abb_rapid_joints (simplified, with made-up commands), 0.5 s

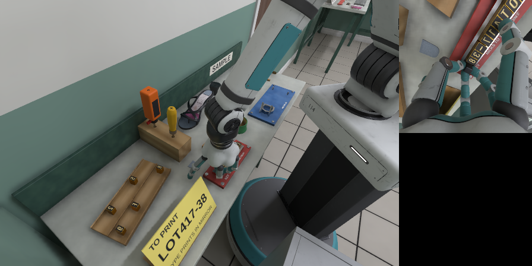R joints -1 31 125 -11 30 -99, 451 -12 842, -9 -9 -99, -34 94 -6, 6, tips 0 -12 145, 90 -29 145, 10 12 146, -5 5 142, -89 -29 145. Torso joints 694. Base. Camera 619 338 1379, -19 -68 -71, -97 23 4
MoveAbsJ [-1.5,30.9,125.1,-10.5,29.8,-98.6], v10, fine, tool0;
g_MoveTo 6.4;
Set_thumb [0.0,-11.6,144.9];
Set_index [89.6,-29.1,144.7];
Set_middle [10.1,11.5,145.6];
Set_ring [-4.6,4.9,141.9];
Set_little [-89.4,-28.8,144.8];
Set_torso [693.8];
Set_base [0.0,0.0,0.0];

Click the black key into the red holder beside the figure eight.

MoveAbsJ [-1.4,30.3,125.6,-10.4,29.9,-98.9], v10, fine, tool0;
g_MoveTo 0.0;
Set_thumb [1.0,8.3,131.8];
Set_index [90.1,-29.4,144.3];
Set_middle [-4.4,-5.8,132.9];
Set_ring [3.8,-5.3,133.4];
Set_little [-89.2,-28.8,144.9];
Set_torso [693.0];
Set_base [0.1,-0.2,0.0];
